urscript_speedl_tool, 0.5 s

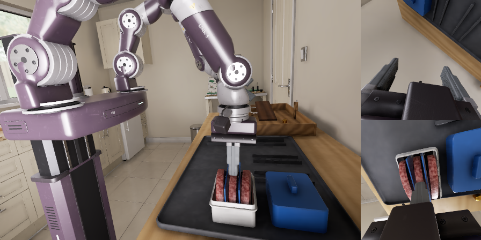R 104 227 423, -4 100 1, 95 4 -31, 0. L 228 69 665, 55 51 -66, 34 59 73, 94. Base. Camera 330, -2 22 97, 100 10 0

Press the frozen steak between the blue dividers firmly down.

speedl(in_tool([-0.021, -0.006, -0.001, -0.16, 0.00, -0.01]), a=5) # right
rq_move(255) # right
speedl(in_tool([0.000, 0.000, 0.000, 0.00, 0.00, 0.00]), a=5) # left
rq_move(1) # left
set_base([0.000, 0.000, 0.000])
